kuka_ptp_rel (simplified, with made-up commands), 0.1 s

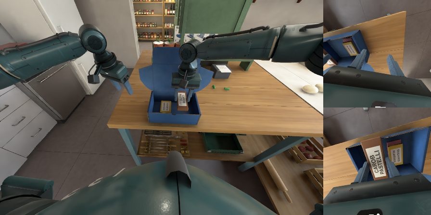R joints 110 14 -115 81 113 -74 58, 504 -47 133, 0 0 -100, -3 100 0, 47. L joints 93 53 -82 106 91 -88 30, 482 213 182, 18 -13 -97, 40 91 -4, 60. Torso joints 422. Base. Head 6 46. Camera 109 8 471, 69 7 -72, 10 -99 0

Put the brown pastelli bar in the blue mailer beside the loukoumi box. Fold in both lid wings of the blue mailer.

R: PTP_REL {A1 -1.11, A2 -0.59, A3 -0.10, A4 -1.94, A5 -0.34, A6 0.10, A7 -1.10}
R: GRIP(41.5)
